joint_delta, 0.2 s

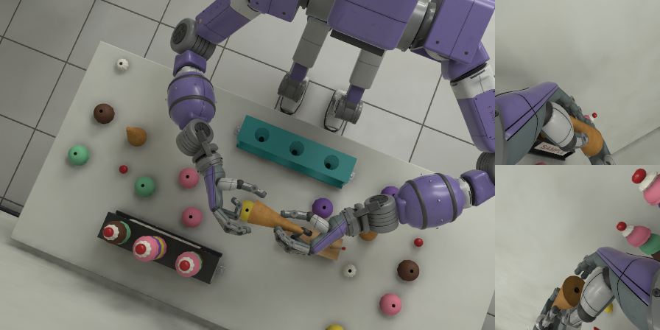R joints 59 36 -23 105 98 -28 49, 580 -64 1059, 3 99 12, 100 -3 0, 70, tips 15 5 125, 24 89 125, 6 89 125, -10 40 67. L joints 102 51 -80 106 103 2 65, 583 8 1072, 0 -100 0, -100 0 0, 22, tips 15 -25 124, 23 -60 125, 6 -65 125, -11 -43 56. Torso joints 373. Base. Camera 637 -49 2256, -12 -5 -99, -37 93 0

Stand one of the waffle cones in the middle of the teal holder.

R509498485505475511525499t500500500i500500500m500500500r500500500 L501500499500500501500485t501489498i499503499m500508497r500500500 B500500500
